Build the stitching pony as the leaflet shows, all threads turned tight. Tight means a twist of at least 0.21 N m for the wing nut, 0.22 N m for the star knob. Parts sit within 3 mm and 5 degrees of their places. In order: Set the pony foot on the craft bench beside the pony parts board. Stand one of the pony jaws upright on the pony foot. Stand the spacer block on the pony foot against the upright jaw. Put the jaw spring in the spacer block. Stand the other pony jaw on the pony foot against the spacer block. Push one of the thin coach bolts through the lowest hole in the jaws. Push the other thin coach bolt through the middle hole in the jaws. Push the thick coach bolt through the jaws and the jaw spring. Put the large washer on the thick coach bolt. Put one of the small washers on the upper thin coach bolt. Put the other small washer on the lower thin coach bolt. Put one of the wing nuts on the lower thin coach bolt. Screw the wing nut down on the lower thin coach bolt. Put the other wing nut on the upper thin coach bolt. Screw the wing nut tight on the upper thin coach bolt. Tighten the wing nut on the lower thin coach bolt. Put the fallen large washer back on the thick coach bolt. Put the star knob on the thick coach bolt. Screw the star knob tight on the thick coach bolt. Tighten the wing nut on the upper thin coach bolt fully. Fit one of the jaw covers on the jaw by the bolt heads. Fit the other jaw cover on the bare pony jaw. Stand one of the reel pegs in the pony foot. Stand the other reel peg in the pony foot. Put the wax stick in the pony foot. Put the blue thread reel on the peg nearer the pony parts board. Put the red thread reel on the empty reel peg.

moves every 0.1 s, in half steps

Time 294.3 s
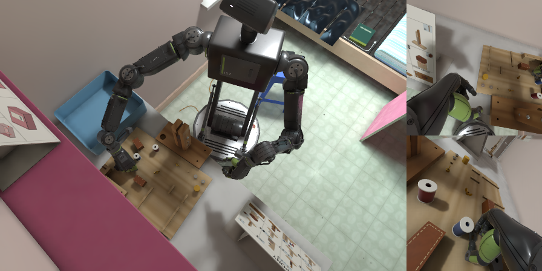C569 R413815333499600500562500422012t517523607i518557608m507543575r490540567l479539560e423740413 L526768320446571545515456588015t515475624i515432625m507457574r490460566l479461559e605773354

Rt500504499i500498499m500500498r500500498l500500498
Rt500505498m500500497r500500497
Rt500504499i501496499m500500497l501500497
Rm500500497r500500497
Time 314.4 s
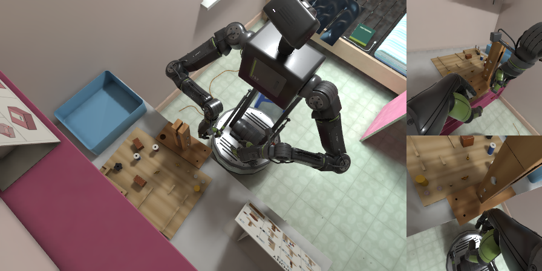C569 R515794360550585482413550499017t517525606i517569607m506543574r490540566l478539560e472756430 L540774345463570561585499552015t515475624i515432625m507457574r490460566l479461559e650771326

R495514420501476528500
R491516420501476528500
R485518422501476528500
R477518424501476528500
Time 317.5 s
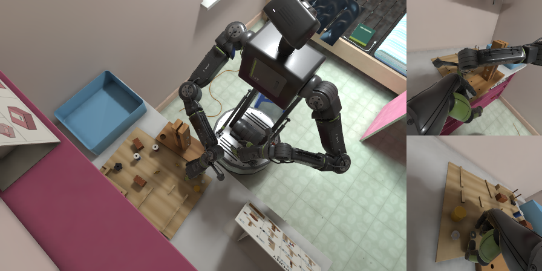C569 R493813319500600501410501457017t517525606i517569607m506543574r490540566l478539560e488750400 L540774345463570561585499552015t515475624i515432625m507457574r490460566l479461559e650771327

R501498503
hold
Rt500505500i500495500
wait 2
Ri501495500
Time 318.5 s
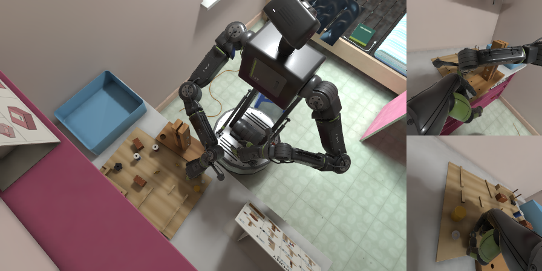C569 R493813319500600501410501457005t517532606i518559608m506543574r490540566l478539560e488750400 L540774345463570561585499552015t515475624i515432625m507457574r490460566l479461559e650771327

Rt500503500i500495500
Rt500501499i500499499
Rt501503498i501497497m500500498r500500498l501500498
Rm500500497r500500497
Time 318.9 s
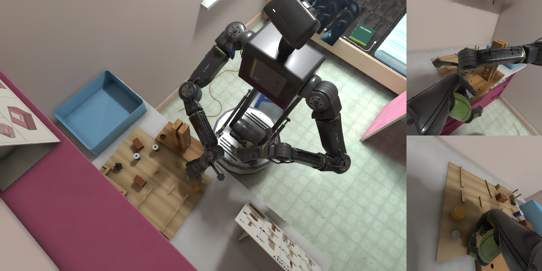C569 R493813319500600501410501457004t518532606i518559608m506543573r490540565l479539559e488750400 L540774345463570561585499552015t515475624i515432625m507457574r490460566l479461559e650771327

Rt500504498i501495498m500500497l501500497
Rm500500497r500500497l501500497
Rm500500497r500500497
Rm500500497r500500497l500500498
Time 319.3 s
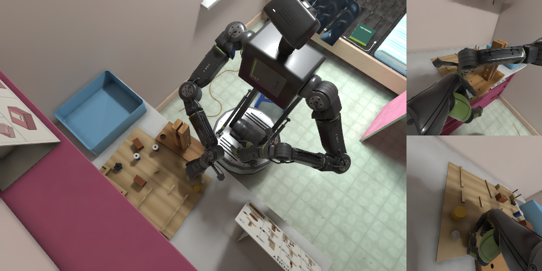C569 R493813319500600501410501457004t518532607i518559608m506543569r490540561l479539555e488750400 L540774345463570561585499552015t515475624i515432625m507457574r490460566l479461559e650771327

Rm500500497r500500497l500500498
hold
R499492502m500500497r500501498l500501498
R499486502
R499478502
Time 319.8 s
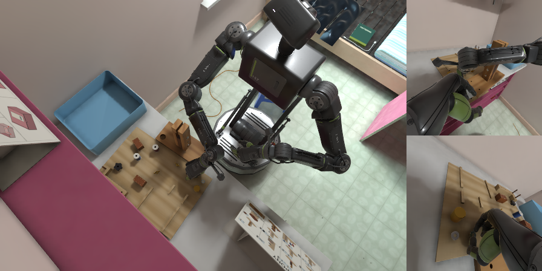C569 R493812319500600501410501457004t518532607i518559608m506543565r491541558l479540553e488750400 L540774345463570561585499552015t515475624i515432625m507457574r490460566l479461559e650771327

R501474503m500501499r499501499l500501499
R501470503
R501472503
R501482503501500498500
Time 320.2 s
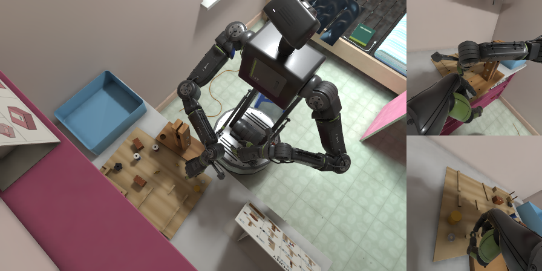C569 R493807319500600501410501457005t518532607i518559608m506544564r490542557l478541552e486748400 L540774345463570561585499552015t515475624i515432625m507457574r490460566l479461559e650771327

hold
R499496502
hold
R498492504 L495498504
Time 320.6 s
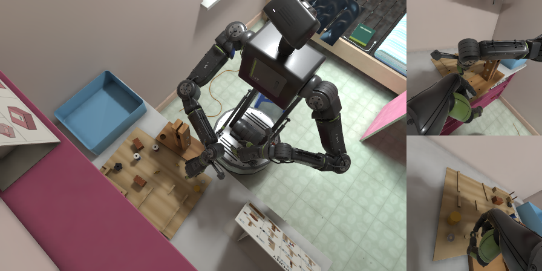C569 R493806319501600502410502457005t518532607i518559608m506544564r490542557l478541552e486747400 L540774345463570561585499552015t515475624i515432625m507457574r490460566l479461559e650771327

R490470510505504498500 L475494509497496494500
R479444518511506497500e486464497 L449492515493490487500
R471422525516508495500e482450495 L426496524491486486500
R466410529522512493500e486444492 L411504527491482486500
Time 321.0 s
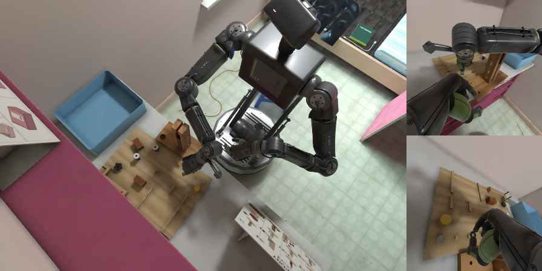C569 R489796322503600509408506461005t518532607i518559608m506544564r490542557l478541552e483741400 L530774348465574557582495557015t515475624i515432625m507457574r490460566l479461559e634775325

R469404533525512491500 L409510526494480490500
R470402534526512489500 L413516523497478494500
R474402536529512488500e499422486 L413526522500476500500
R477408538530512487500e501406489 L415532518501476507500e437526546
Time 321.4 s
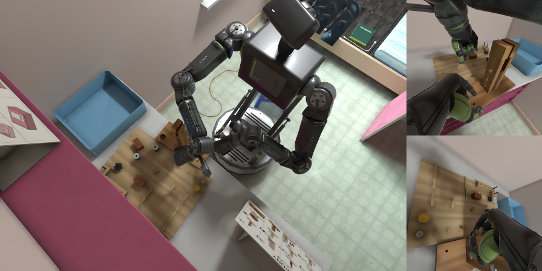C569 R483775329512596527406520473005t518532607i518559609m506544564r490542557l478541552e481727398 L510778353461577550571492569015t515475624i515432625m507457574r490460566l479461559e610781330

R479414539530510482500e505412491 L421538512501474512500e458526552
R481424540527510478500e510426494 L430540508501474514500e473526554
R484438542525508475500e506440501 L447538506503480515500
R484444543522508471500e503454506 L465528502501486514500
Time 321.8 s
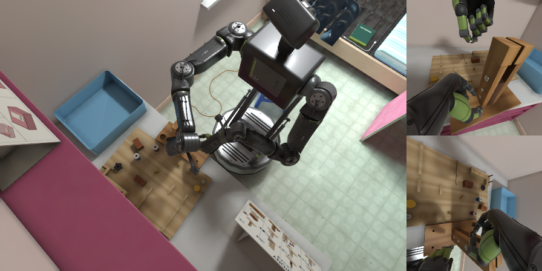C569 R479759338530585544409539485005t518532607i518559609m506544564r490542557l478541552e482710398 L494786355446573543559496581015t515475624i515432625m507457574r490460566l479461559e603787340

R477452547515508467500e492462514 L485514499500492509500
R473460551509506466500e480468528
R464464554500506466500e468482539 L502500501
R458468552494508465500e464494546
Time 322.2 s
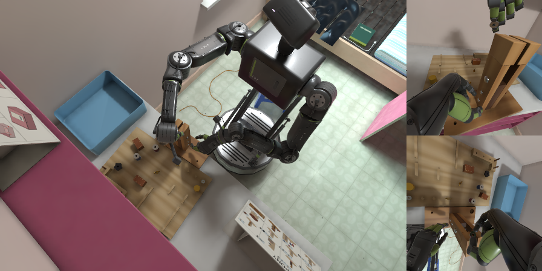C569 R474749349552572547421561493005t518532607i518559609m506544564r490542557l478541552e478704404 L492788354442570541556498583015t515475624i515432625m507457574r490460566l479461559e603788343

R452470551488510467500
R450472550485510469500
R449474548482512470500
R451478544480514473500
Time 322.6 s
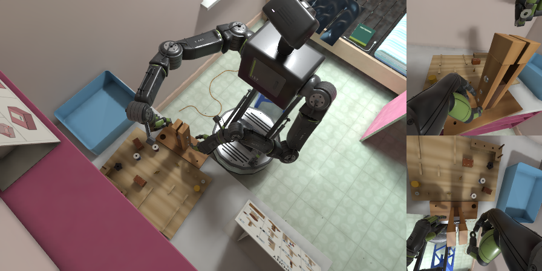C569 R464743359571561534438578491005t518532607i518559609m506544564r490542557l478541552e469705416 L492789355442571541556498583015t515475624i515432625m507457574r490460566l479461559e603788343

R456484540479514475500
R461492538478516477500
R466498534478518477500
R470504531478518477500e480520550
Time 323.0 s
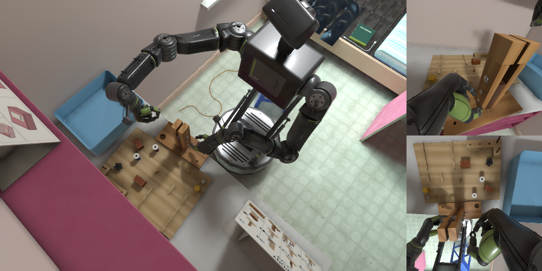C569 R455741366584551515451586484005t518532607i518559609m506544564r490542557l478541552e464709428 L492789355442571541556498583015t515475624i515432625m507457574r490460566l479461559e603788343

R477514526477518479500
R484522521478520481500 L503498499
R492534519478522481500
R498542517479524480500
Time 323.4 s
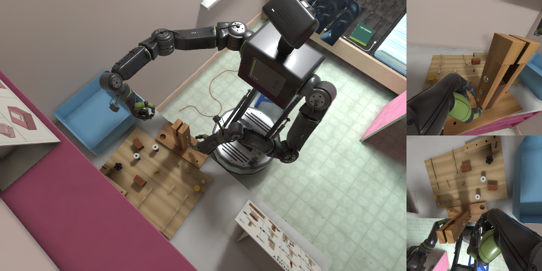C569 R451745370592539494461589476005t518532607i518559609m506544564r490542557l478541552e460716442 L492789354442571541556498583015t515475624i515432625m507457574r490460566l479461559e603788343

R504552514479524480500
R512560507478524481500
R523574503479524484500
R530584500480526482500e508550566
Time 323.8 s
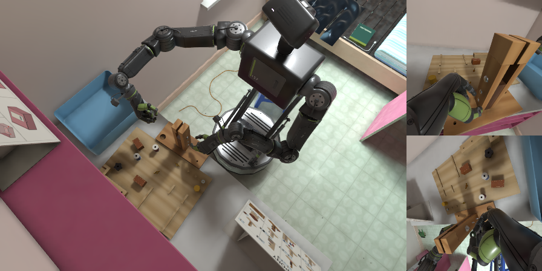C569 R453759372593523473468589468005t518532607i518559609m506544564r490542557l478541552e459728456 L492789354442571541556498583015t515475624i515432625m507457574r490460566l479461559e603788343

R536592497482526483500
R540598492483524486500
R544598490484522487500
R544594490486522488500
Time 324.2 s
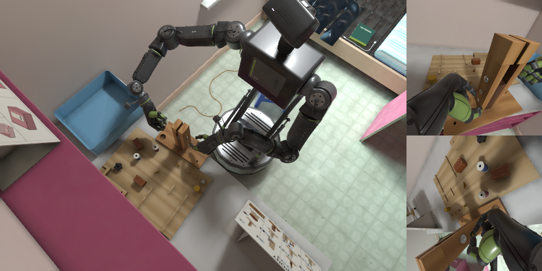C569 R461779369589508454472588462005t518532607i518559609m506544564r490542557l478541552e463739467 L492789354442571541556498583015t515475624i515432625m507457574r490460566l479461559e603788343

R539578491490518490500
R531558494492512494500
R519530494495506497500
R508508498t499503499i501494497r500501500
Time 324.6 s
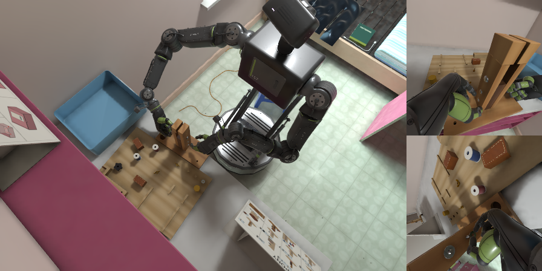C569 R467792368584500446473587459005t518532607i518559609m506544564r490542557l478541552e465746470 L492789354442571541556498583015t515475624i515432625m507457574r490460566l479461559e603788343

hold
hold
hold
hold
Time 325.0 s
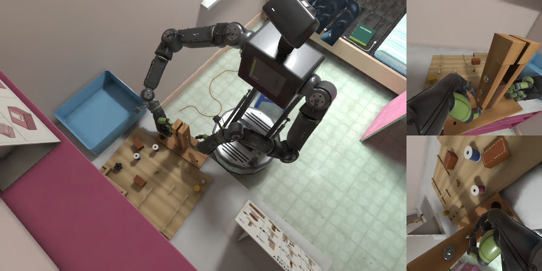C569 R467792368584500445473587459005t517532607i518559608m506544564r490542557l478541552e465746470 L492789354442571541556498583015t515475624i515432625m507457574r490460566l479461559e603788343

R504498497
Rt500502498i501496497m500500501l500500501
Ri501496498m500500502r500500501
Rm500500503r500499502l501500502
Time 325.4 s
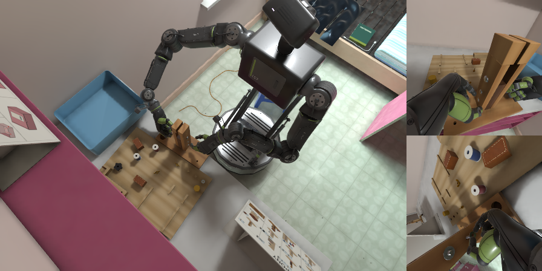C569 R467792367584500445473587459005t518532607i519559608m506544565r490542558l478541553e465746469 L492789354442571541556498583015t515475624i515432625m507457574r490460566l479461559e603788343

R504496500
Rl501499501 L502498501
R508498498497502496500e498498499 L498498504
R512498495495502493500 L494496506500498500500
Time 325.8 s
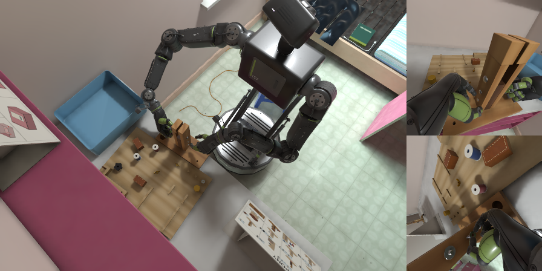C569 R468792367583498445474587458005t518532607i519559608m506544567r490541560l479540554e465746469 L491789355442571541556498583015t515475624i515432625m507457574r490460566l479461559e603788343

R514498494495502493500 L492496507
R513498493 L492496507
R510498494499500497500
hold
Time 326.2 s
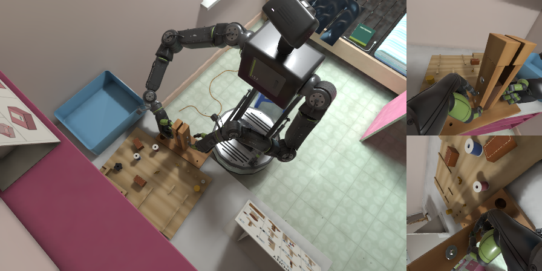C569 R469792365583494444477587457005t518532607i519559608m506544567r490541560l479540554e466747469 L490788356442571540556498583015t515475624i515432625m507457574r490460566l479461559e601788344

hold
hold
L502498501
hold
hold
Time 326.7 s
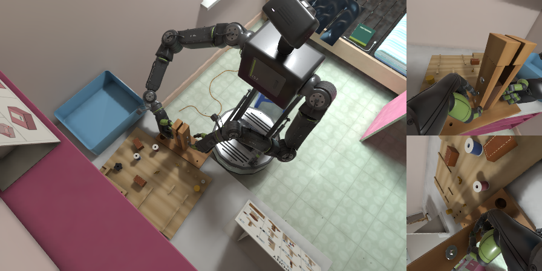C569 R469792365583494444477587457005t518532607i519559608m506544567r490541560l479540554e466747469 L490788356442571540556498583015t515475624i515432625m507457574r490460566l479461559e601788344

R502498501499498502500
hold
R504496500
R508496498
